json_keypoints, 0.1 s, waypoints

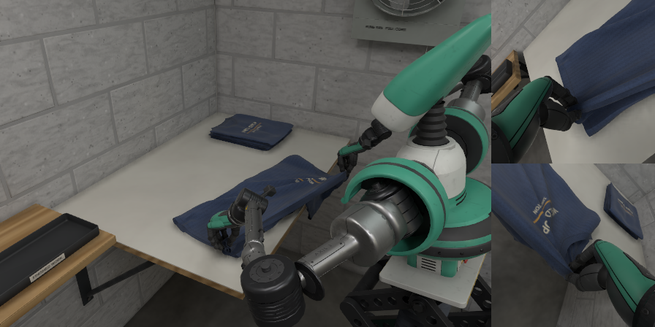R 396 -356 841, -5 0 -100, 99 11 -5, 0, tips 16 42 124, 22 53 127, 2 55 129, -13 47 121, -27 49 110. L 477 238 839, 0 -4 -100, -100 2 0, 0, tips 17 -40 124, 21 -55 126, 5 -53 125, -13 -47 122, -28 -49 109. Base. Camera -109 897 1563, 55 -69 -47, -78 -63 1
{"right": {"points": [402.3, -356.8, 960.5, 385.8, -357.4, 841.2, 405.6, -355.3, 840.2], "thumb": [15.7, 42.3, 124.3], "index": [22.1, 53.5, 126.6], "middle": [2.2, 54.8, 128.7], "ring": [-12.8, 47.1, 121.2], "little": [-27.4, 48.9, 109.7]}, "left": {"points": [477.5, 243.2, 958.5, 467.3, 238.6, 838.6, 487.3, 238.2, 838.6], "thumb": [17.2, -40.3, 123.5], "index": [20.9, -55.4, 126.1], "middle": [4.8, -52.8, 125.4], "ring": [-12.8, -47.2, 121.6], "little": [-27.6, -49.0, 109.1]}, "base": [0.0, 0.0, 0.000]}

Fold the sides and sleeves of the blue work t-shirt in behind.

{"right": {"points": [384.4, -360.5, 964.5, 368.3, -361.1, 845.2, 388.2, -359.2, 844.2], "thumb": [21.3, 81.4, 99.6], "index": [17.9, 25.0, 112.5], "middle": [4.7, 35.9, 118.7], "ring": [-12.8, 46.9, 121.2], "little": [-27.2, 49.7, 109.7]}, "left": {"points": [466.4, 239.9, 960.5, 457.0, 235.4, 840.6, 477.0, 235.1, 840.7], "thumb": [20.3, -77.2, 102.0], "index": [19.3, -31.2, 113.9], "middle": [4.5, -42.0, 118.7], "ring": [-12.8, -47.1, 121.7]}, "base": [-0.9, -0.1, -0.001]}
